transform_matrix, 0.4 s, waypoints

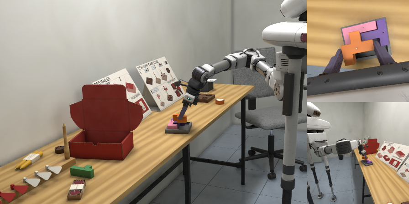R 641 288 85, 33 27 -90, 64 -77 0, 70. Base. Camera -802 1535 639, 78 -58 -25, -61 -79 -5
matrix: 0.691 0.643 0.331 0.641 0.581 -0.766 0.274 0.288 0.430 0.003 -0.903 0.085; gripper: 0.070
base: 0.000 0.000 0.000

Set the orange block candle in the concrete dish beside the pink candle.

matrix: 0.691 0.642 0.331 0.641 0.581 -0.766 0.274 0.288 0.430 0.003 -0.903 0.070; gripper: 0.064
